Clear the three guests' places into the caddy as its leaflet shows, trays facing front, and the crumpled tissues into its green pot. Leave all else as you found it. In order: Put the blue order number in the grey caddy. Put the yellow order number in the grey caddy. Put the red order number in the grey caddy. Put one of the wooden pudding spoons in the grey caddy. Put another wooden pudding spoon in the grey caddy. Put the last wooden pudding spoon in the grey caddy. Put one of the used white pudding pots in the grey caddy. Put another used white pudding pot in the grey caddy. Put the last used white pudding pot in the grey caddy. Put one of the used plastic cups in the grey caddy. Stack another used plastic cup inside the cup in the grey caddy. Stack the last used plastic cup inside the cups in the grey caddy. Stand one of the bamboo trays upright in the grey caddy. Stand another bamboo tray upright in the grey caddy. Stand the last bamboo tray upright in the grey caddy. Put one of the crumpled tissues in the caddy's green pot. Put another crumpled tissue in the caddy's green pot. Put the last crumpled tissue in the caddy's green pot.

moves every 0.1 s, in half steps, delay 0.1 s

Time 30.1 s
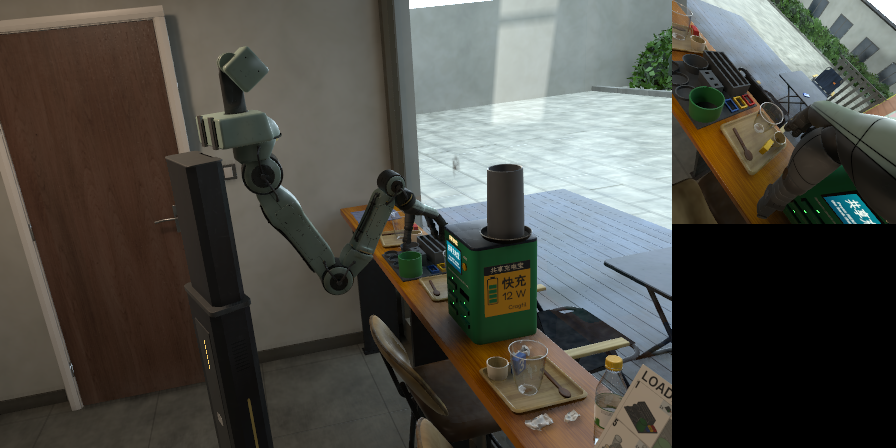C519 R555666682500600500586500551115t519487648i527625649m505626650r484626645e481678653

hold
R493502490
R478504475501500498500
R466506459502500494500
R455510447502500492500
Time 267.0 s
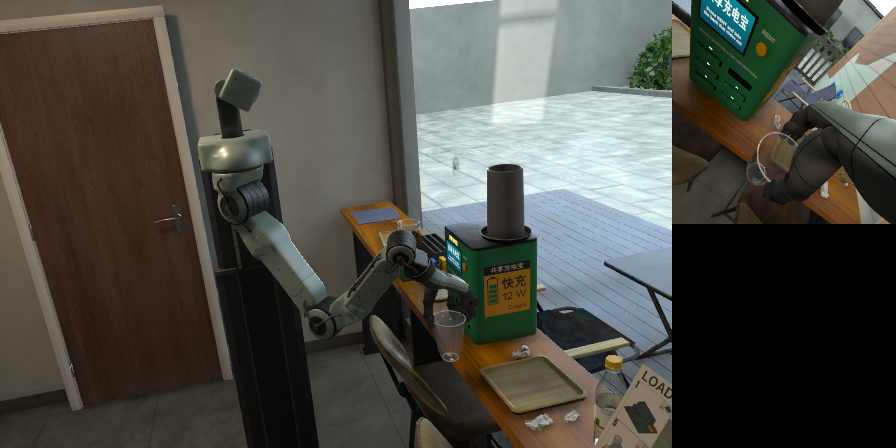C519 R554683575501600499597500524077t519506648i531602650m509602650r486551569e474685597

hold
B499500500
B493500500
B483500500
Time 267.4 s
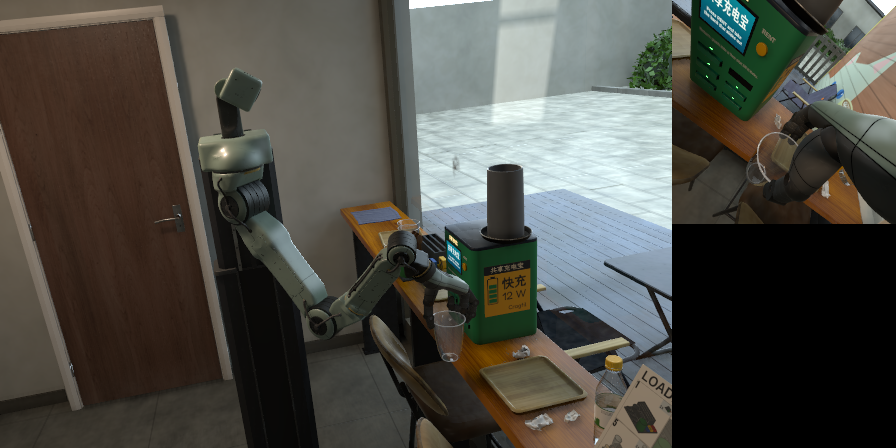C519 R554683575500600500597500524077t519506648i531602650m509602650r486551569e474685598

B472500499
B463500498
B456500498
Rt501507501m499497500 B450500498
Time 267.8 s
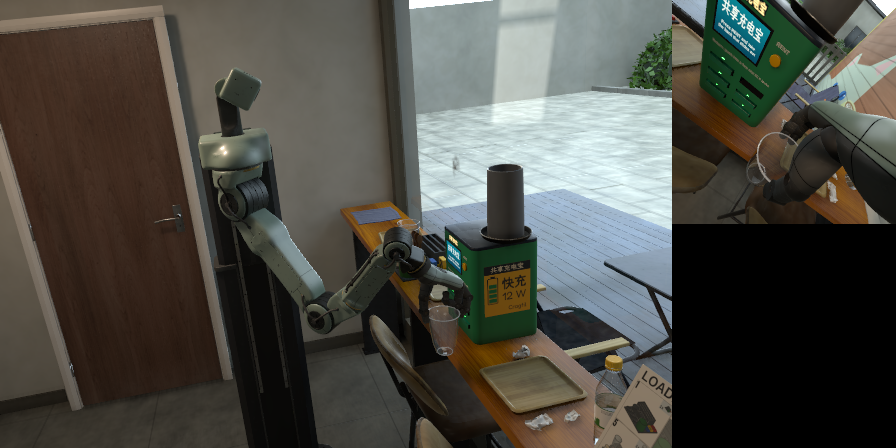C519 R552683589500600500597500524077t519506648i531602650m509602650r486551569e471685613

B446500498
B443500497
B442500497
B443500497
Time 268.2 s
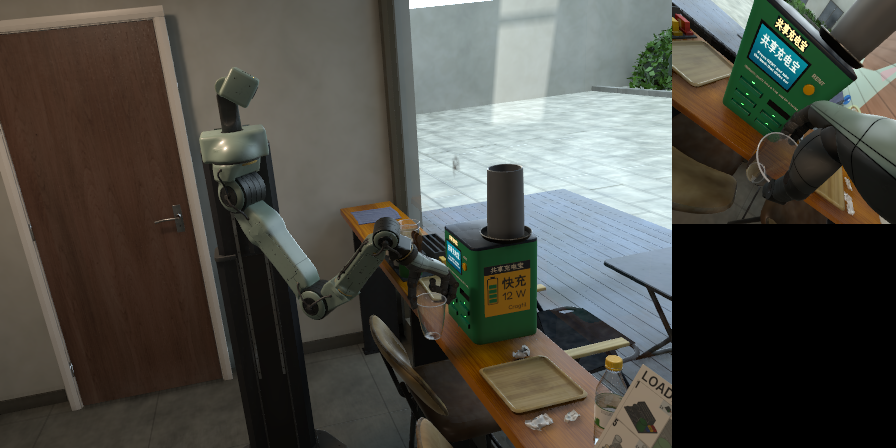C519 R547683612500600500597500523077t520506649i531602650m508602650r486551569e466685637

B446500498
B450500498
B456500498
B464500498
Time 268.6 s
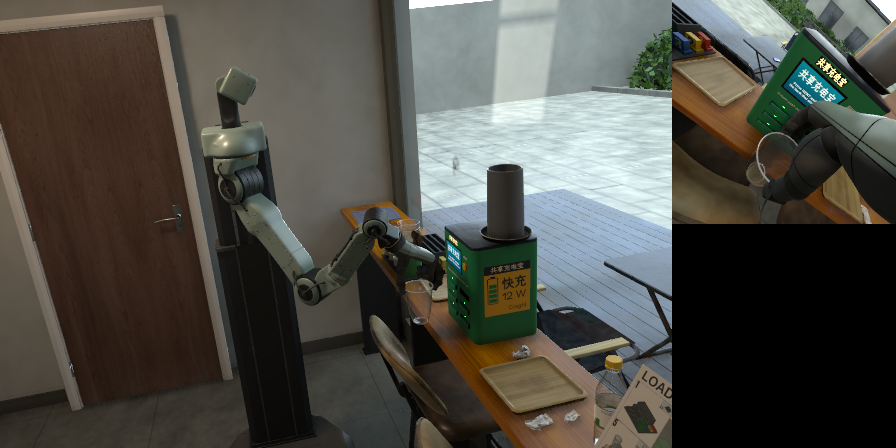C519 R542683634500600500597500523077t520506649i531602650m508602650r486551569e462685659

B473500499
B483500500
B493500500
hold
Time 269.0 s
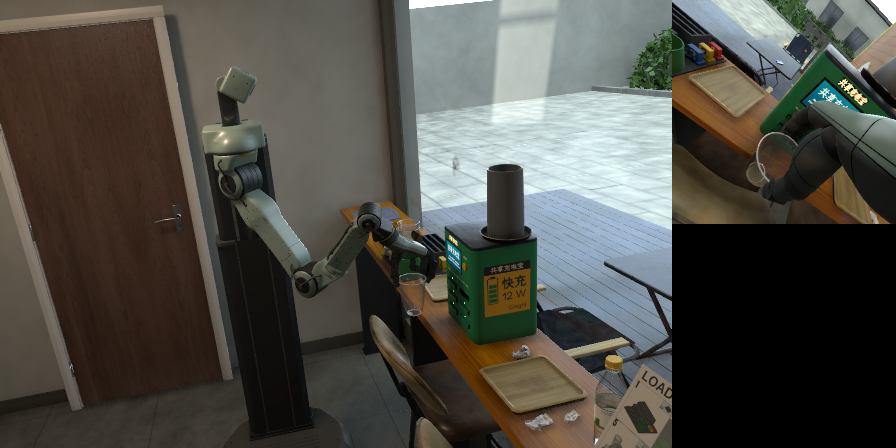C519 R540683644500600499597500522077t520506649i531602650m508602650r486551569e460685667

hold
hold
hold
R504496522500498500500
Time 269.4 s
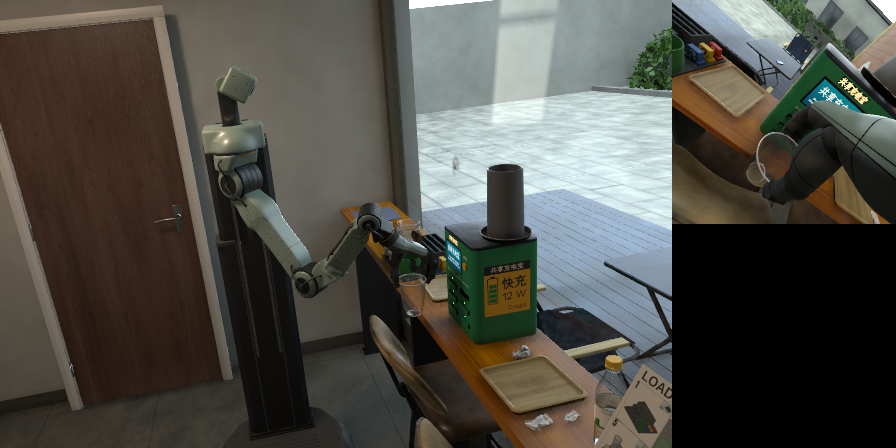C519 R540683644500600500597500522077t520506649i531602650m508602650r486551569e460685667

R510494545500496500500
R514492562500492500500
R517490576500490500500
R520486590500490500500
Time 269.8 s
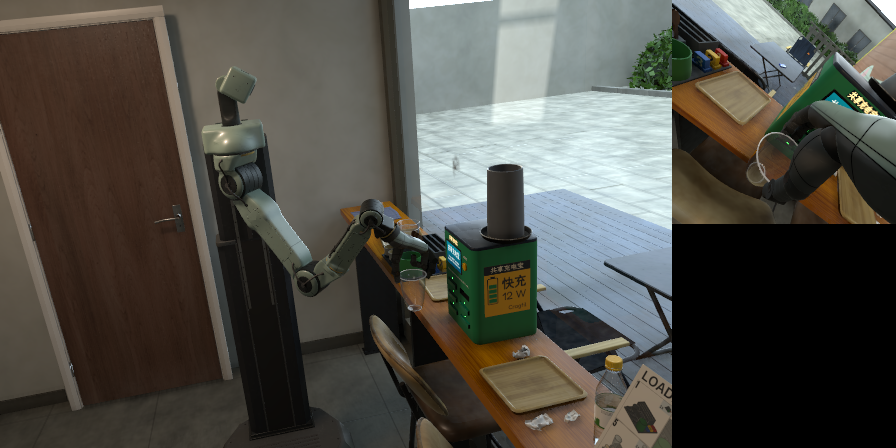C519 R543682654500600500596500527077t520506649i531602650m508602650r486551569e463685673

R522486603500490500500
R526484611502488500500
R527484617502486500500t499507500m501498500
R527482619500486500500
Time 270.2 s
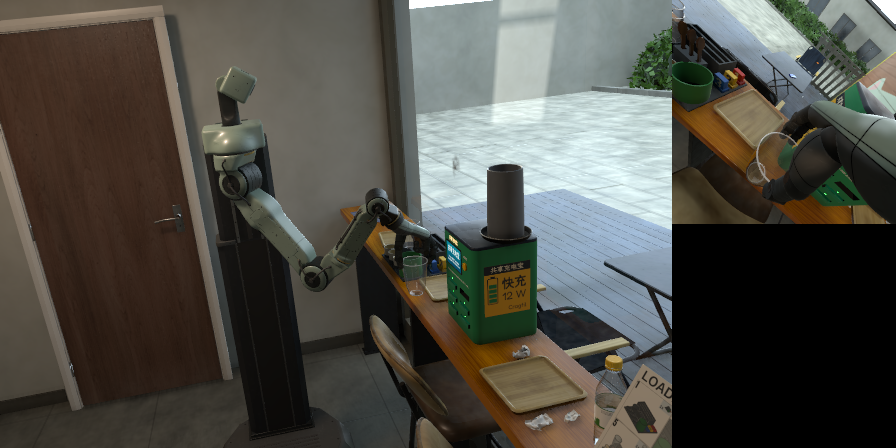C519 R549678681500600500593500536077t520506649i531602650m508602650r486551569e468685683

R527482619500486500500
R527482619502486500500
R525480619502488500500
R523476619502488498500
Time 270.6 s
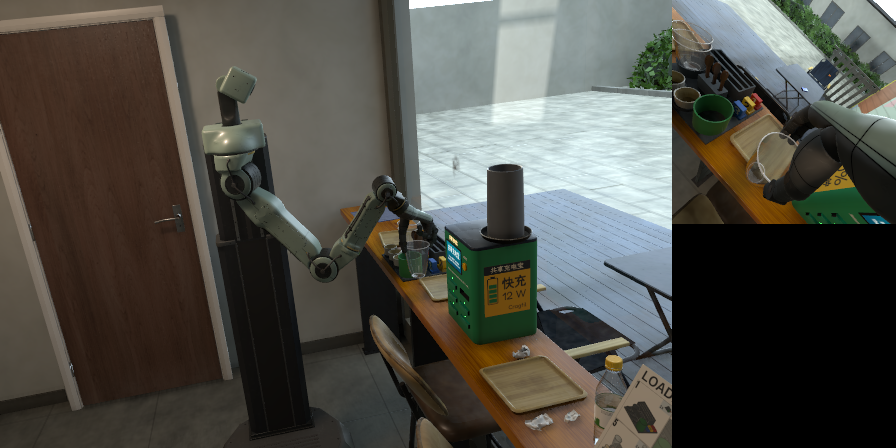C519 R554674705499600499589501545077t519506649i531602650m509602650r486551569e475681695

R519472618502486498500
R515464618502484498500
R511458616500486498500
R507456613500486500500t501507500
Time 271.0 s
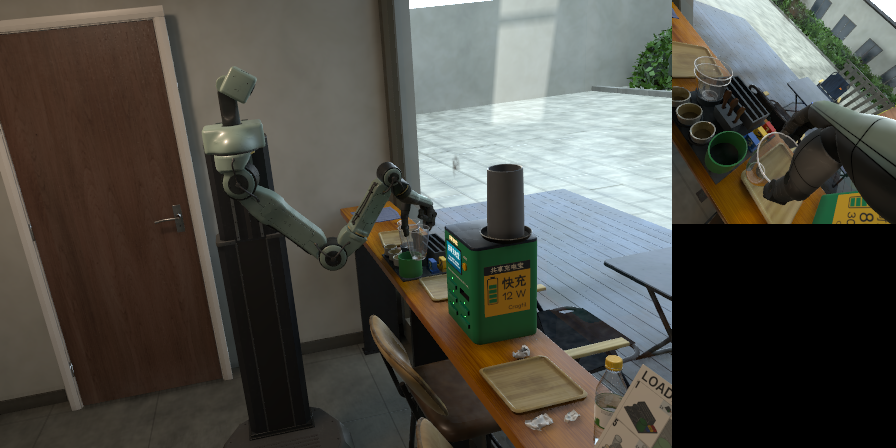C519 R559666734500600499583500555077t519506649i531602650m509602650r486551569e482675709

R505454613502484500500
R503456615502484498500
R501458617502486498500
R497462614502486500500
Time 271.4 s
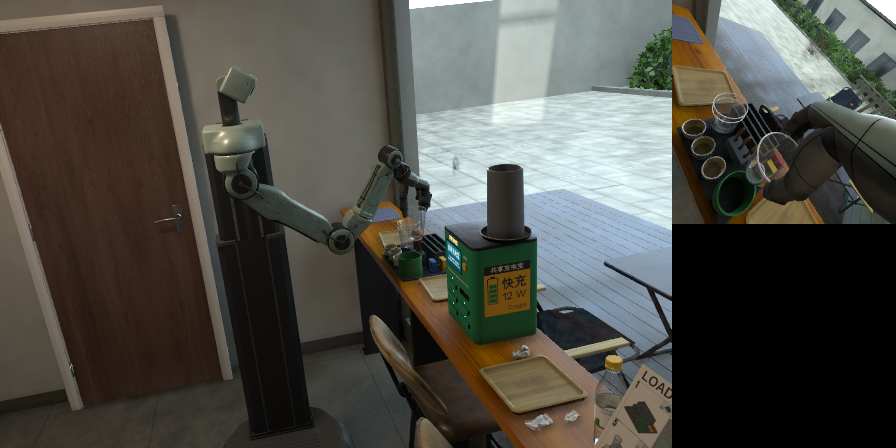C519 R559658757500600500577500564077t519506649i531602650m509602650r486551569e487666723

R496466610502484500500
R496472602502486498500
R497478592500488498500
R496484582500488498500
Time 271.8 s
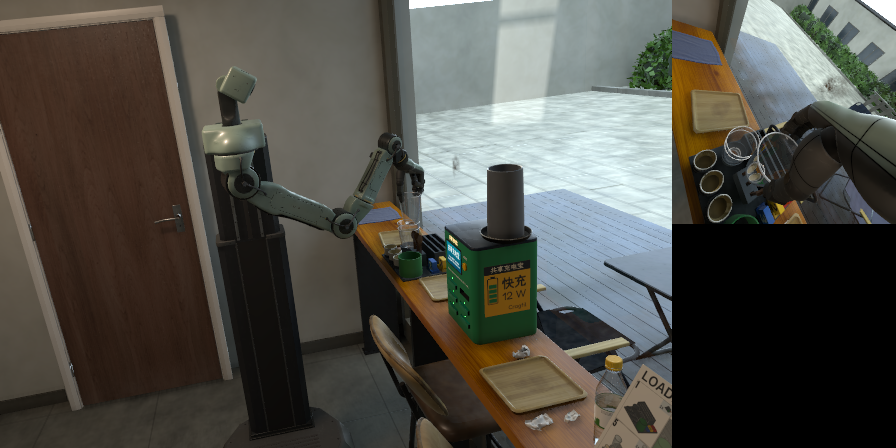C519 R559651781499600500570501572077t519506649i531602650m509602650r486551569e489657736

R497490574502490498500
R496506560502492498500
R498520544502494498500
R500528522t502507500i499496500
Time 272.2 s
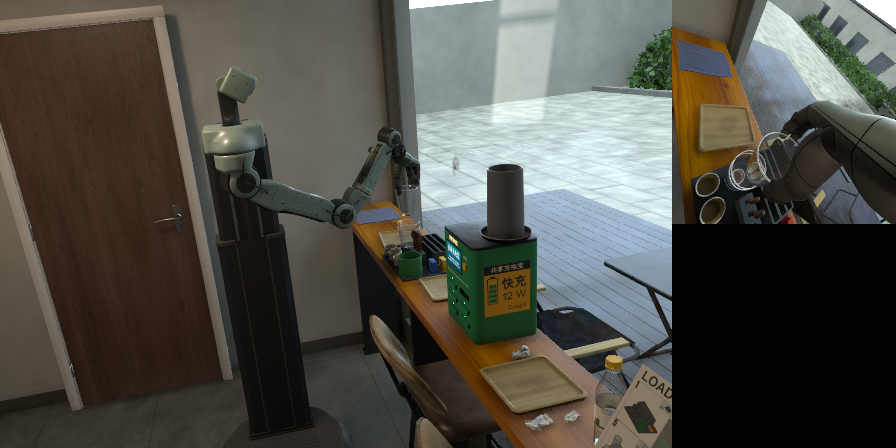C519 R558651797500600499564501577077t519506649i531602650m509602650r486551569e488654743

R499528506
R500518498
R500506498
hold
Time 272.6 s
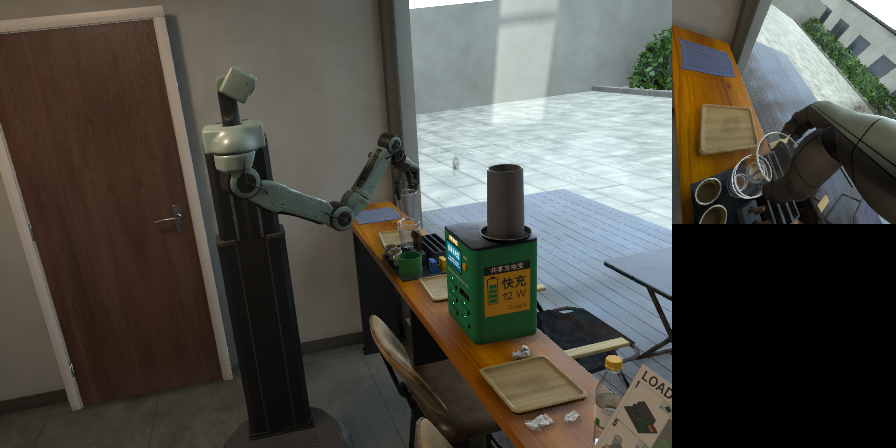C519 R558655798500600500564500577077t521506649i530602650m509602650r486551569e487656742

hold
R498506498
R498512496502500498500
R498512496t499507500
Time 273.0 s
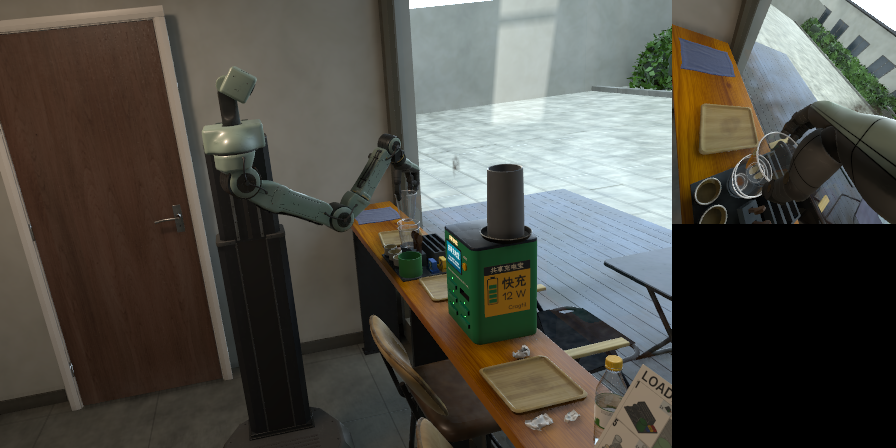C519 R558657798501600501564499577077t521506649i530602650m509602650r486551569e486658742

R498514498
R500524500
R500536500
R500540500
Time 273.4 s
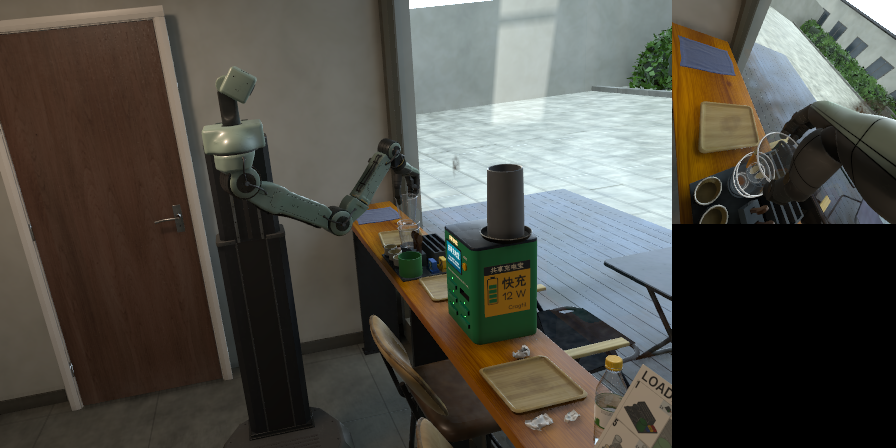C519 R558663798501600501564499577077t520506648i530602650m509602650r486551569e484661740

R498540500
R498540500
R500540500
R500540500
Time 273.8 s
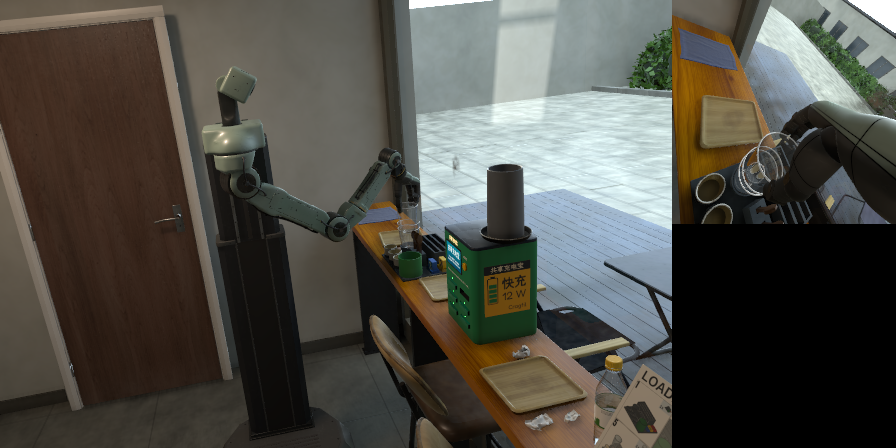C519 R558672798501600501564499577077t520506648i530602650m509602650r486551569e481666739

R500540500
R498542500
R498538500
R498524500
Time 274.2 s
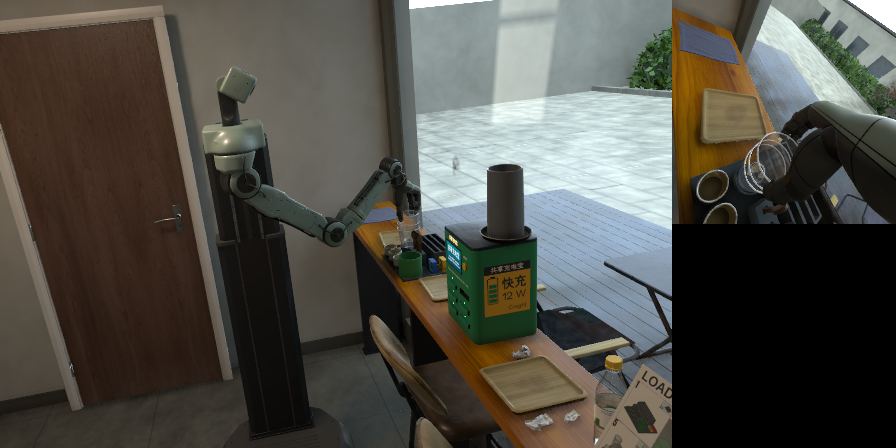C519 R558681798501600501564499577077t519506648i530602650m509602650r486551569e478670737

R500506500
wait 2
Rt500503500i500498500m500499499
Rt500501500i500499500m500499500
Rt500499500i500501500m500501500
hold
Rt500499500i500501500m500502500
Rt500499500i500501500
Rt500495500i500505500m500506500
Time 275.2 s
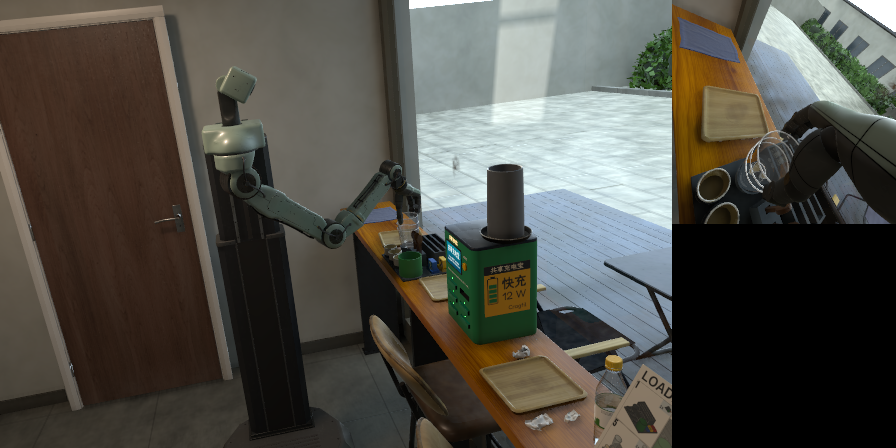C519 R558681798501600501564499577081t519504648i530604650m509604650r486551569e477670737

Rt500492500i500511500m500509500r500498505
Rt500491500i500511500m500511500r500497508
Rt500495500r500498508
Rt500499500r500499506
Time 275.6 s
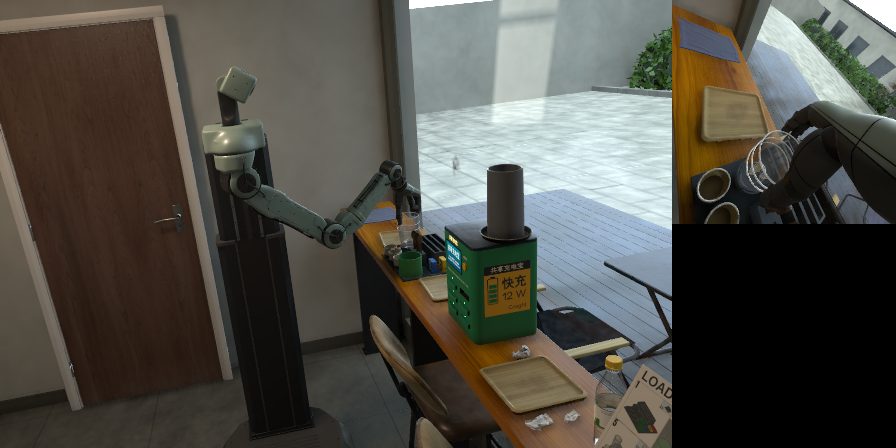C519 R558681798501600501564499577102t519495648i531616650m509616650r486549576e477670737

hold
hold
Rr500500501
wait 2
R500492500
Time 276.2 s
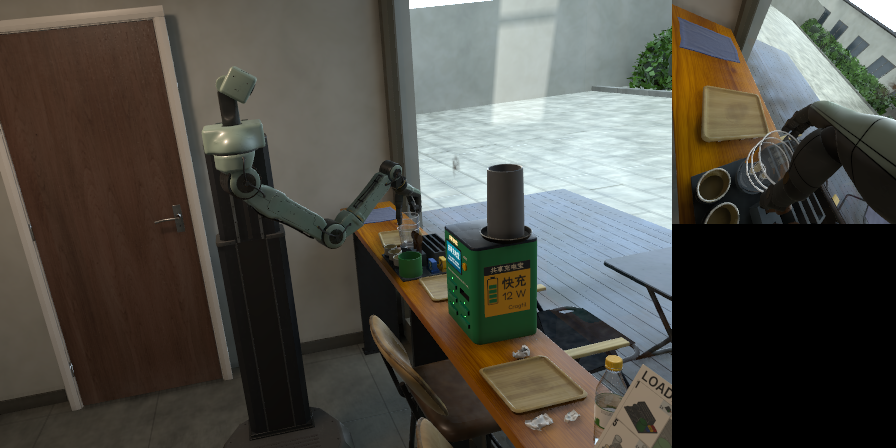C519 R558681798501600501564498577102t519495648i530616650m509616650r487548580e477670737

R500486498t501503500i500498500m499499499
Rt501507500i500494500m499496499
R500496500m500495500
Rt500506500i500494500m500494500
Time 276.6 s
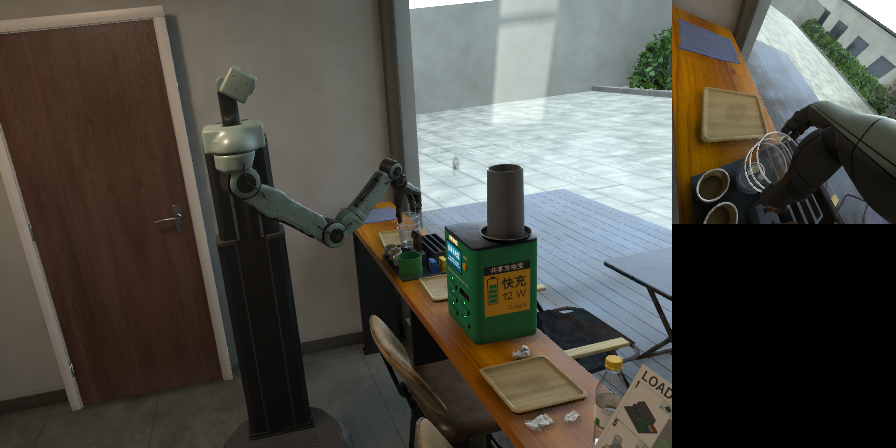C519 R558679798501600501564498577090t520502648i530611650m508612649r487548580e478670737

Rt500506500i500494500m500494500
R498500500t500506500i500494500m500495500
Rt500506500i500494500m500495500
Rt500501500i500499500m500495500
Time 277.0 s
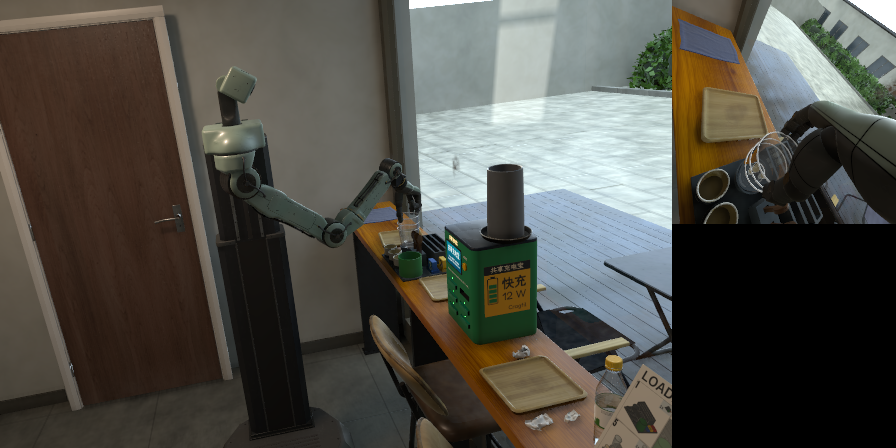C519 R558679798501600501564498577082t520506648i531606650m508607649r487548580e478670737

Rt500504500i500498500m500499500
Rt500509500i500496500m500498500r500500498
Rt500513501i500494501m500497500r500500496
Rm500496500
Rt501512500i499492500m500494500r500500496
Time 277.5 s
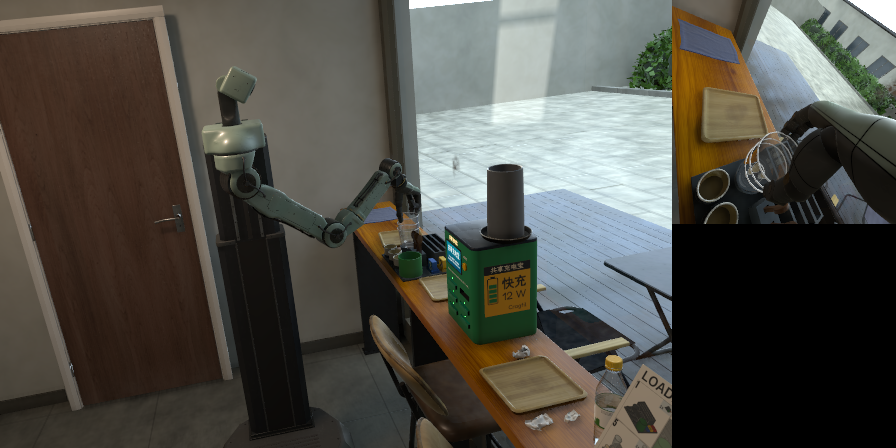C519 R558679798501600501564498577080t520507649i531606650m508606650r487548577e478670737

Rr500500497
Rr500500497
Ri500494500r500501497
hold
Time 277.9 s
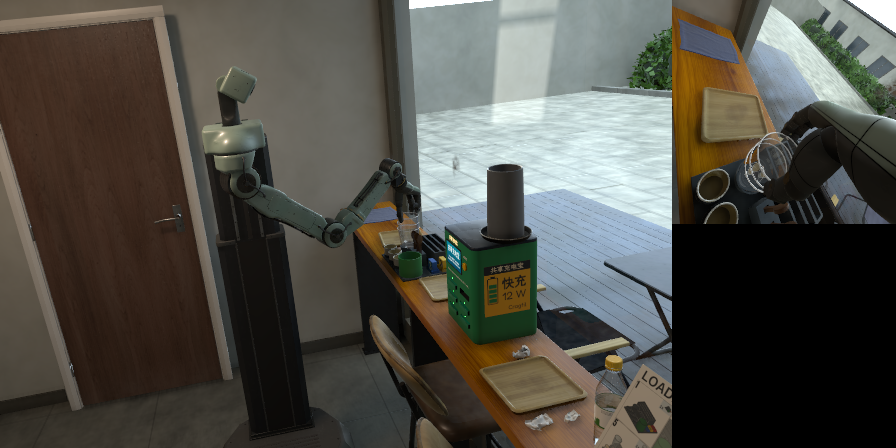C519 R558679798501600501564498577077t520508649i530604650m508605650r487549572e478670737

Rr500501497
R500504500
R500506500r500501497
R500508500
R500512500
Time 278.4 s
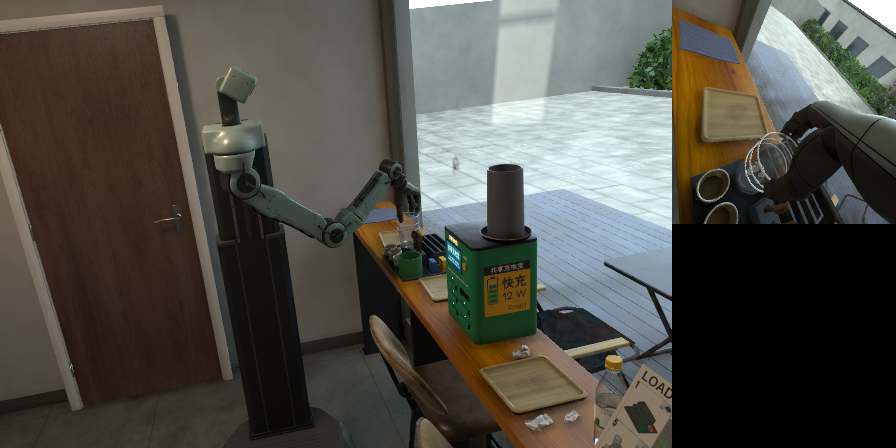C519 R558680798501600501564498577077t520509648i531604650m508604650r486550568e478670737

Rr500502499
hold
hold
R500504500500488500500
